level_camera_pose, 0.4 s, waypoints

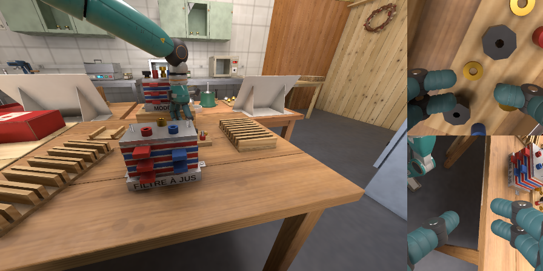R 285 -26 -29, -69 68 25, -28 -57 77, 30, tips 0 -24 145, 12 23 147, -12 23 146. L -80 196 471, 1 100 1, 59 0 -81, 31, tips 0 25 130, 12 -24 130, -12 -24 130. Base. Head 28 27. Camera 254, 0 45 89, 100 0 0
R571493243431568525472443577030t500500500i500500500m500500500 L480549368501600501559500419031t500500500i500500500m500500500 B500500500 E500500

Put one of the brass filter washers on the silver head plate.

L480559368501600501559500419031m500499500 E499499
